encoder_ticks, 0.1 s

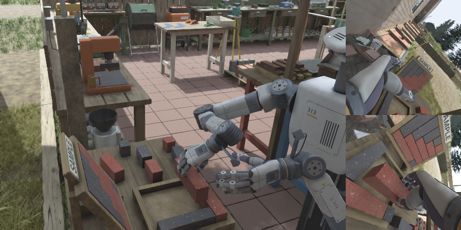R joints 53 42 -57 123 24 -115 55, 504 -241 177, -8 -38 -92, 98 -19 0, 44, tips 15 21 124, 22 79 126, 4 80 126, -13 73 122, -28 74 109. L joints 34 15 -31 127 11 -67 109, 563 -5 377, 43 -89 -16, -90 -44 4, 96, tips 15 12 123, 21 -106 124, 4 -106 125, -13 -107 122, -28 -104 102. Torso joints 781. Base. Camera 1086 492 887, -49 -74 -45, -84 54 4
2648,2524,1394,3442,2320,735,2671,44,15,21,124,22,79,126,4,80,126,-13,73,122,-28,74,109,2438,2221,1697,3496,2175,1285,3287,96,15,12,123,21,-106,124,4,-106,125,-13,-107,122,-28,-104,102,781,0,0,2048

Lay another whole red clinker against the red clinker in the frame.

2636,2514,1383,3417,2311,741,2670,28,17,61,107,20,52,119,4,64,121,-13,73,122,-28,74,109,2436,2222,1697,3500,2175,1284,3288,96,15,12,123,21,-106,124,4,-106,125,-13,-107,122,-28,-104,102,781,0,0,2048
